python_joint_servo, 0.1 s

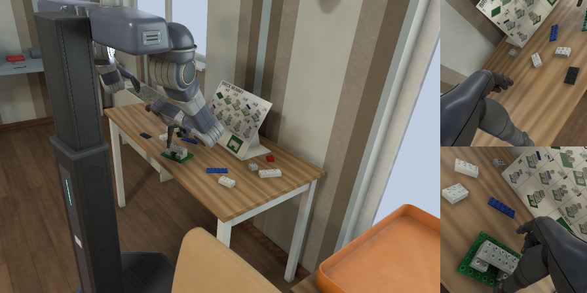R joints -14 35 -75 75 -3 -77 80, 387 149 77, 2 1 -100, 99 16 2, 72, tips 15 -12 123, 15 105 124, 6 44 74, -10 40 66, -21 39 59. L joints 54 51 20 53 22 -108 -94, 400 583 202, 0 0 -100, -83 56 0, 96, tips 15 12 123, 21 -106 124, 4 -106 125, -13 -107 122, -28 -104 102. Torso joints 655. Base. Camera -472 -901 765, 66 59 -46, 69 -72 6
right.servo_j([-0.249, 0.617, -1.311, 1.304, -0.060, -1.342, 1.399])
right.gripper.move(0.072)
right.move_thumb(0.015, -0.012, 0.123)
right.move_index(0.015, 0.105, 0.124)
right.move_middle(0.006, 0.044, 0.074)
right.move_ring(-0.010, 0.040, 0.066)
right.move_little(-0.021, 0.039, 0.059)
left.servo_j([0.938, 0.890, 0.344, 0.920, 0.391, -1.879, -1.643])
left.gripper.move(0.096)
left.move_thumb(0.015, 0.012, 0.123)
left.move_index(0.021, -0.106, 0.124)
left.move_middle(0.004, -0.106, 0.125)
left.move_ring(-0.013, -0.107, 0.122)
left.move_little(-0.028, -0.104, 0.102)
torso.move(0.655)
base.move(0.000, 0.000, 0.000)

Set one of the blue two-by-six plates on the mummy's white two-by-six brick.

right.servo_j([-0.082, 0.579, -1.395, 1.403, -0.068, -1.310, 1.309])
right.gripper.move(0.054)
right.move_thumb(0.015, 0.001, 0.124)
right.move_index(0.015, 0.093, 0.126)
left.servo_j([0.937, 0.888, 0.344, 0.924, 0.391, -1.880, -1.641])
